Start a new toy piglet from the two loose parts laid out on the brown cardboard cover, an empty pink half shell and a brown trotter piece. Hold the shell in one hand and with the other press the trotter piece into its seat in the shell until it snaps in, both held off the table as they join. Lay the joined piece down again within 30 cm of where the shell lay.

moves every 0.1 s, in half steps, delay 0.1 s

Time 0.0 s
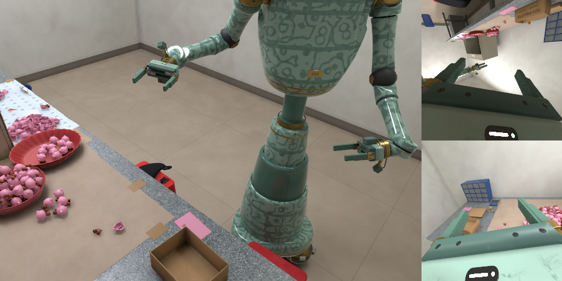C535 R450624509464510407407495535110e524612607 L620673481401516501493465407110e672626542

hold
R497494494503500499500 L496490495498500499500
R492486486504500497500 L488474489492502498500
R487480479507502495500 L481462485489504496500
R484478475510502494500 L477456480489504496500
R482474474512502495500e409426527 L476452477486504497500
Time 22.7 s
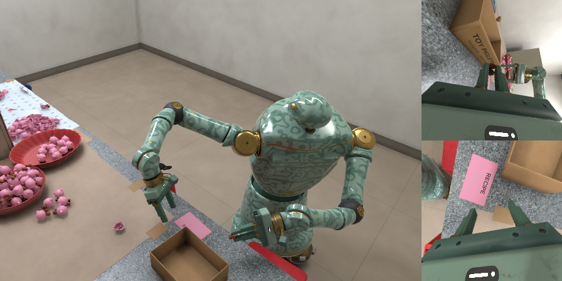C535 R467720447532592478471487405069e468665530 L524713419404524483471413539014e638724459

R363508488521530516500
R375508490519526515500
R398508494516522513500e494524433
R413506495512520511500e496524434
R425506495511518509500e506516435
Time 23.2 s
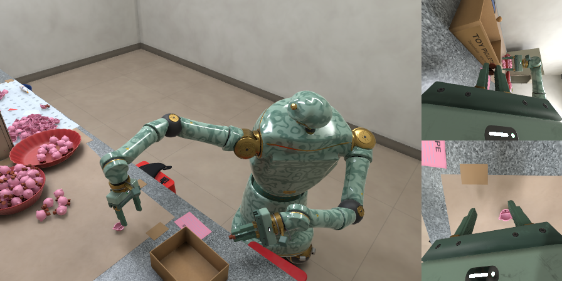C535 R435721444517598488452497413069e467668512 L524713419404524483471412539014e638725458

R437506497510514508500e509508434
R457504499506510506500e508508452
R478502502
R492502502501502503500
R499502502
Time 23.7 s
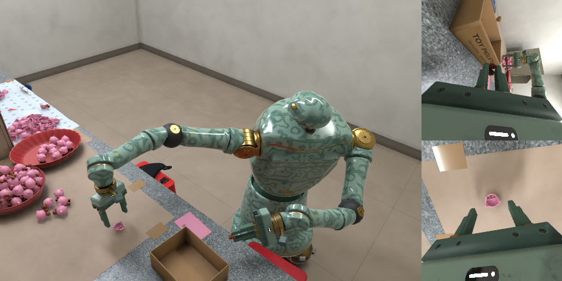C535 R424722443512599492444500417069e469670498 L524713419404524483471412539014e638725458

hold
hold
R499508502
R500518500
R502532501
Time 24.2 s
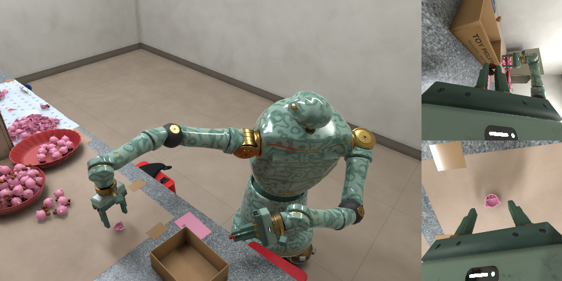C535 R424724443511599492444500417069e468670499 L524713419404524483471412539014e638724458

R502538501
R502536501
R500530500
R500520500
R501512503
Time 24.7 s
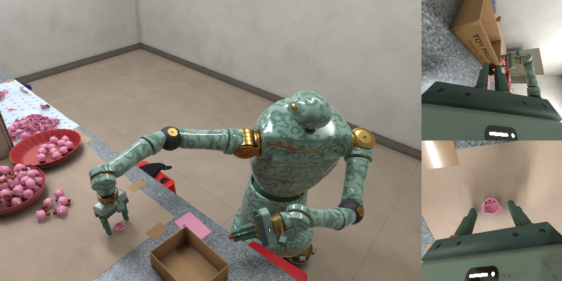C535 R424733442511599492444500417069e467675500 L524713419404524483471412539014e638725458

hold
hold
R500498500
R500498500500500500460
R500498500500500500460
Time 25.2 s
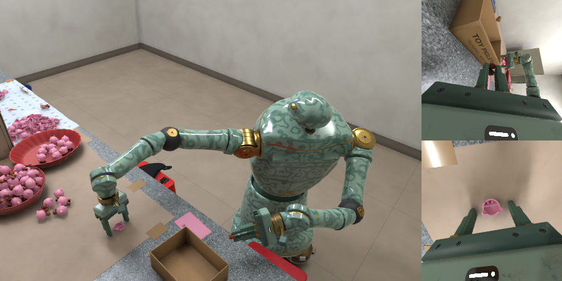C535 R424734442511599492444500417069e467676500 L524713419404524483471412539014e638725458

R502498501500500500460
R501498503500500500460
R499498502500500500490
R499498502500500500490
R502498501500500500490
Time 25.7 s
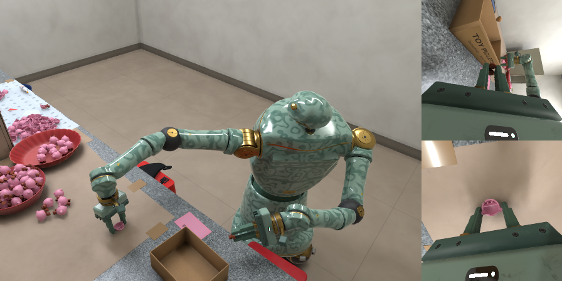C535 R424734442511599493444500417043e467676500 L524713419404524483471412539014e638725458

hold
hold
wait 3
R502490501
R508478502498498499500
R529466502495494497500
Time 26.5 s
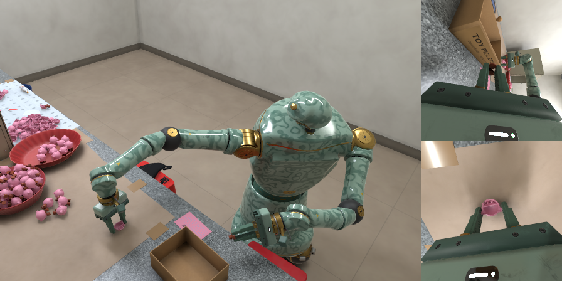C535 R424733442511599493444500417043e467675500 L524713419404524483471412539014e638725458

R553462504493490496500
R577464506492486493500e499474564
R591470509490482490500e503466564
R605474513488480489500
R620472514486476488500
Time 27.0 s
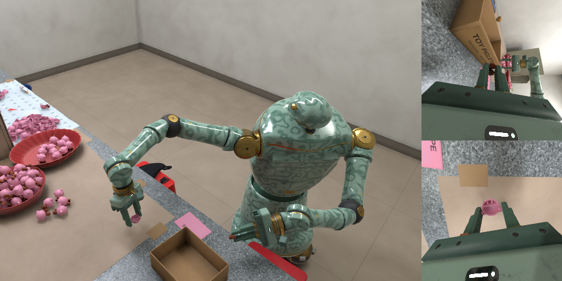C535 R442725444517598486454495411043e466670514 L524713419404524483471412539014e638725458

R632470514484474487500
R635470513484474487500 L502498501
R633472512485474485500
R631472507485474485500
R627476493484474484500e495520513
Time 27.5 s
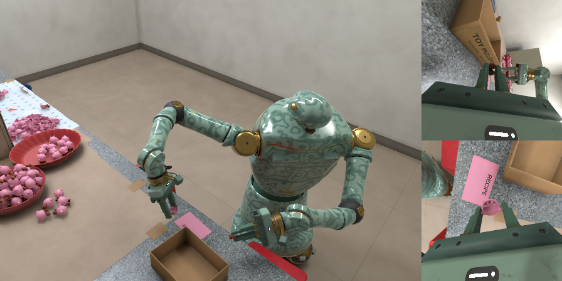C535 R476717447531593479475486404043e469664530 L524713420404524483471412539014e638724458

R623482472483474486500
R615490450484474487500
R608496430484474487500
R600498418484476487500 L501498503501500498500
R596500418483476489500 L500494504
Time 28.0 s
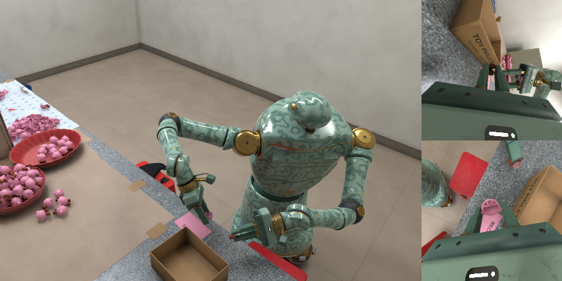C535 R506714436546585476496474403043e465674522 L524713419404524483471412539014e638724458

R580500430485482490500e505644384 L502488508503498495500
R558500450489488491500 L506480515506494490500
R537496470493492496500 L507470524508494486500
R518500487497496498500 L505460537510496487500
L497462542509498489500
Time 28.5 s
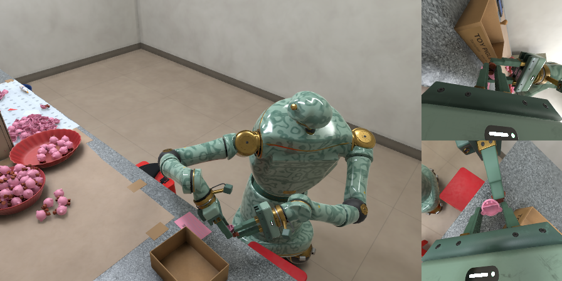C535 R522713423556579475507465407043e466700498 L527710421409535478460414532015e639721456

L495472538508500490500
L498488520506500494500
hold
hold
hold
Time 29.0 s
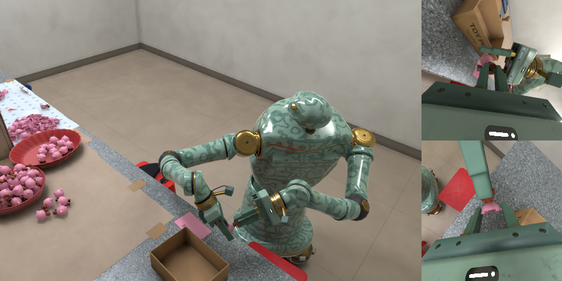C535 R523715422556579474507465407043e466702497 L526705426411540479455415528014e638715454

hold
hold
hold
R498498503
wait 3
L496498503502498492500e496476495
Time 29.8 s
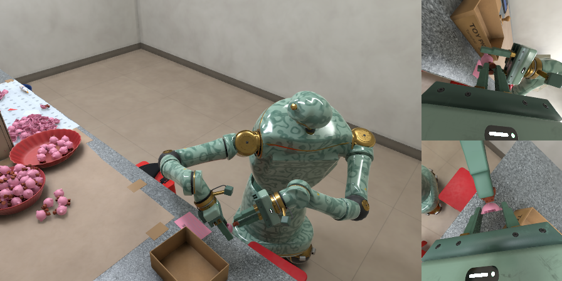C535 R522715422556579474507465407043e466701497 L526705426411540479455415528014e638715454

L492498502504496484500e490452492
L488496500504492477500e482428492
L488498500503488470500e472414496
L488498500505488466500e464406503
L484500505505490466500e458396513
